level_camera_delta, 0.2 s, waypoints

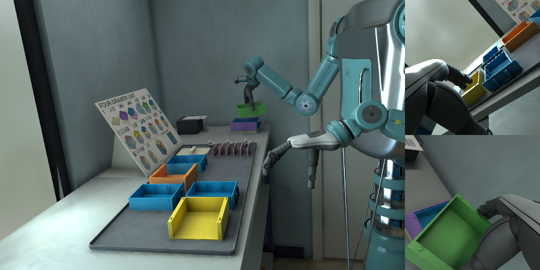R 205 259 1561, 5 100 2, -6 -2 100, 96, tips 15 -16 121, 22 111 121, 5 110 124. L 180 302 746, -42 91 1, 91 42 -2, 96, tips 15 12 123, 21 -106 124, 4 -106 125. Base. Camera 1184, -2 23 97, 100 9 0

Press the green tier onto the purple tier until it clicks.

R510509535497524504500t498533503i499465506m500476502 L500500500
